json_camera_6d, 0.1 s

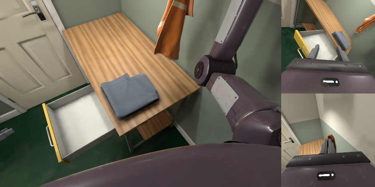R 156 -473 388, -19 -69 70, 98 -16 10, 3. L -537 155 556, 45 -46 76, 82 -13 -56, 60. Base. Head -14 57. Camera 1576, 0 -54 -84
{"right": {"position": [0.156, -0.473, 0.388], "rotation": [-0.042, -0.707, -0.705, 0.982, -0.161, 0.103], "gripper": 0.003}, "left": {"position": [-0.537, 0.155, 0.556], "rotation": [-0.355, -0.880, -0.316, 0.817, -0.127, -0.563], "gripper": 0.060}, "base": [0.000, 0.000, 0.000], "head": [-0.251, 1.000]}

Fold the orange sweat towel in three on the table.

{"right": {"position": [0.155, -0.473, 0.388], "rotation": [-0.041, -0.707, -0.706, 0.981, -0.161, 0.105], "gripper": 0.003}, "left": {"position": [-0.537, 0.155, 0.556], "rotation": [-0.355, -0.880, -0.316, 0.817, -0.127, -0.563], "gripper": 0.060}, "base": [0.000, 0.000, 0.000], "head": [-0.252, 0.998]}
